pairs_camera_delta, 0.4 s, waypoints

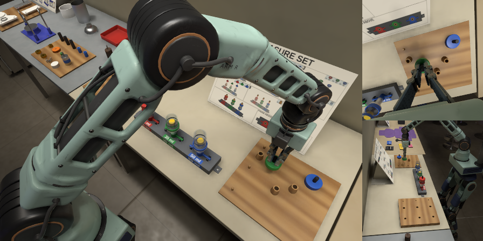R 289 115 709, 8 62 78, 75 49 -46, 10. Base. Camera 1587, -6 -62 -78

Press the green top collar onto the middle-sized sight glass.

position x=-112 y=-93 z=+8 rotation rx=-0.1 ry=-0.3 rz=+0.2 grip=-10
